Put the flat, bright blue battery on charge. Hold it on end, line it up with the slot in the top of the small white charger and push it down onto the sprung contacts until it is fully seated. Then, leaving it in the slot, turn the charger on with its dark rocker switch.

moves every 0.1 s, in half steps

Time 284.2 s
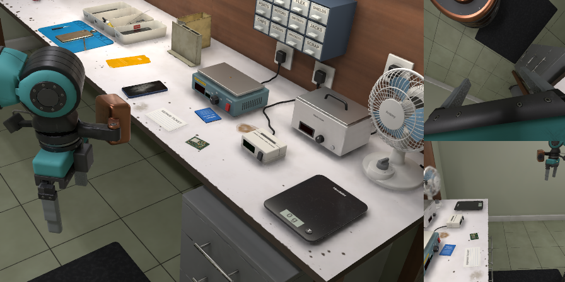C533 R447640409500600500513500599110

R503502502
R507504517
R516508543500498500500
R529514580501496498500
R542518616502494497500
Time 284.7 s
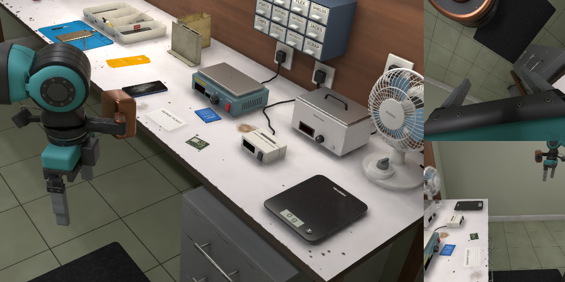C533 R449641416501600500511500599110

R550522644502494497500
R555526660503492495500
R556526666503490495500
R556528666505488493500
R558528667505488493500
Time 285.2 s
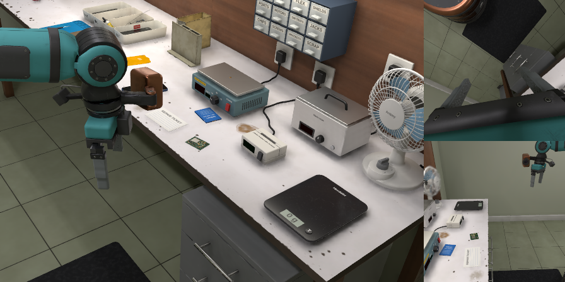C533 R459645446504600502505498600110

R556530666506488492500
R558532667506486492500
R558532667504486491500
R558534667504484491500
R558534667505484489497
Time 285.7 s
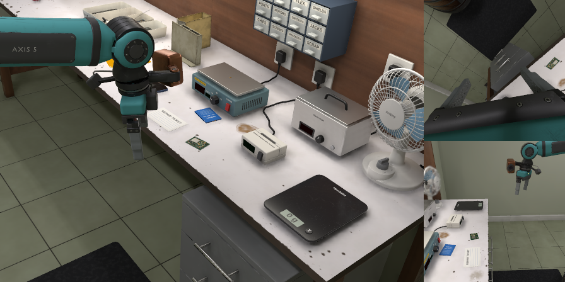C533 R470651478509599504495496600110

R558536667505482489500
R558538667507482487500
R559540665505480486500
R557540664505480486496
R557542664505480486500
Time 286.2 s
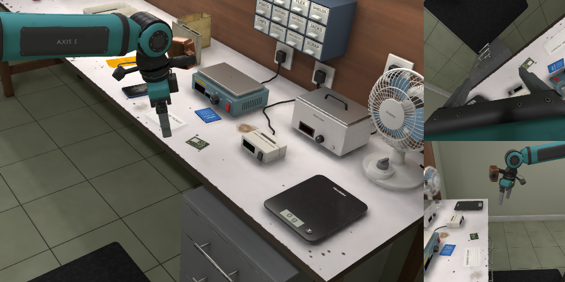C533 R481658510517598509482494598103

R557544664505478486500
R559546665504478483500
R559548662504478483495
R557550664503478482500
R557554661503478482500
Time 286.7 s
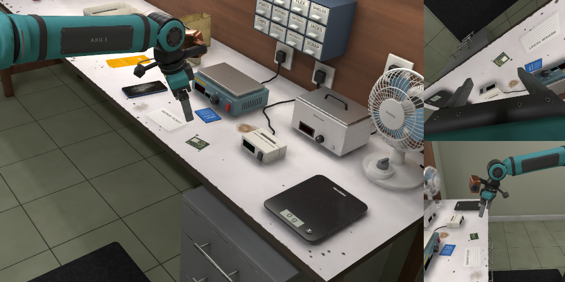C533 R491666542525596514468495594098

R557558661502478484500
R558562659502478484500
R557566658502480484500
R556568656502480484500
R551568645500484486500
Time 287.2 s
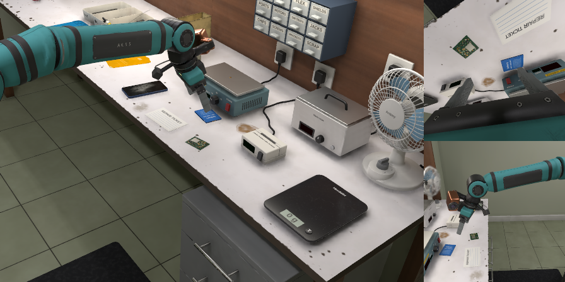C533 R502678573533593518454499589098

R547566630501488488500
R539560607
R531550581
R520536554
R512522531
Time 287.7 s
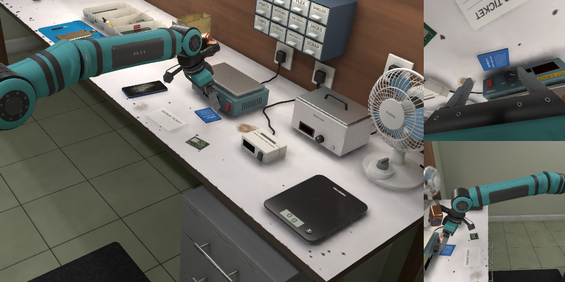C533 R508687591536591519451501587098

hold
hold
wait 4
R503506502
R505508503
hold
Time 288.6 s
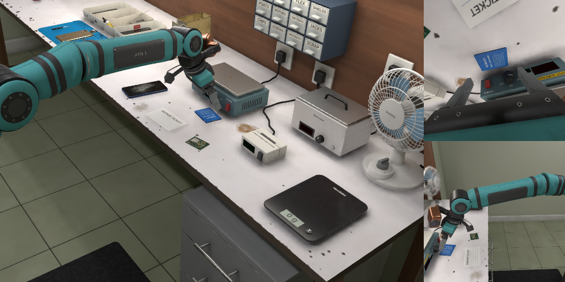C533 R508688592536591520451500587098

hold
hold
R505518503
R507534505500498500500
R508552506
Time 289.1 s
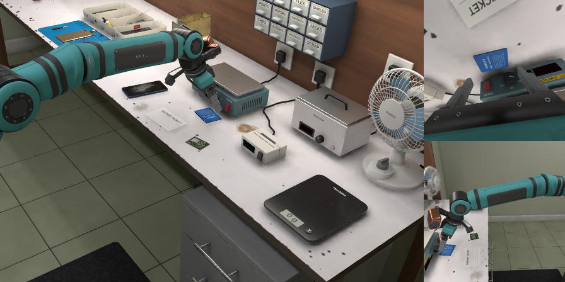C533 R509690592536591520451500587098

R508560506
R507556505
R505546503
R503534502
R502524501
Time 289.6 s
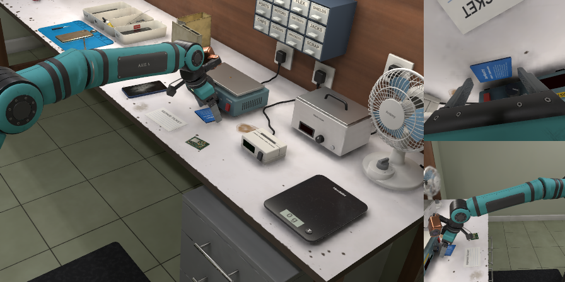C533 R510699593536591520450500587098

hold
hold
R502506501499500502460
R502506501499500502460
R502506501499500502460
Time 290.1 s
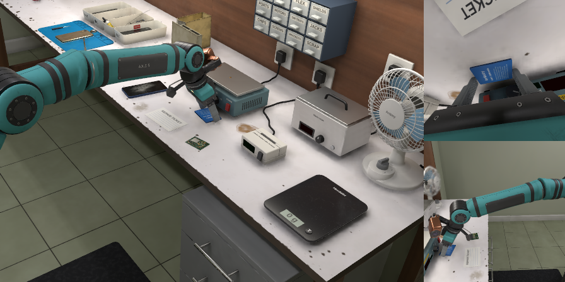C533 R510700593535591520450500587077

R503506502500500500490
R503506502500500500490
R502506501500500500490
R502506501
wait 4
R498494499500490500500
R496482495500480500500
R492478487500456500500
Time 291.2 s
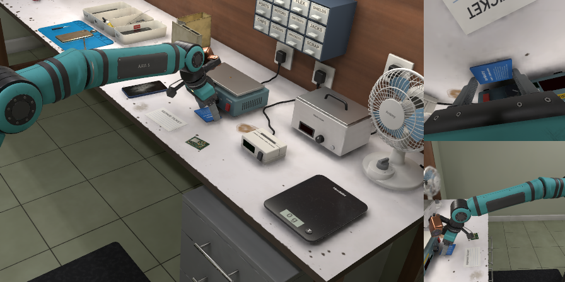C533 R509698592534591522445500583077

R488480482499436502500
R486494478499420502500
R486500478502416501500
R485514480502424501500
R487522483502438501500
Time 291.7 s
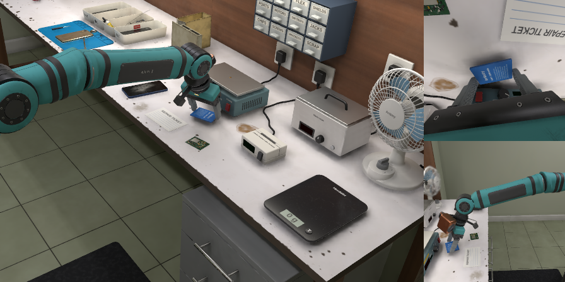C533 R506697588519591536411500546077

R492524487500460500500
R496524492
hold
hold
R502506501499498502500
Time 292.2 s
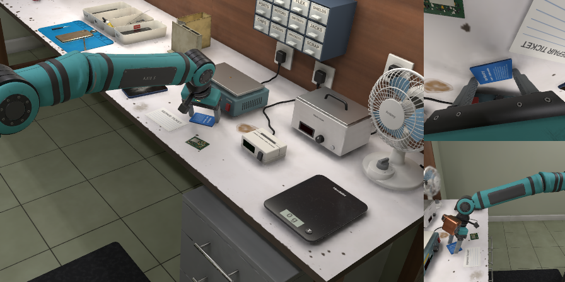C533 R505700586514591538406500534077

hold
hold
hold
R502506501500500500519
hold
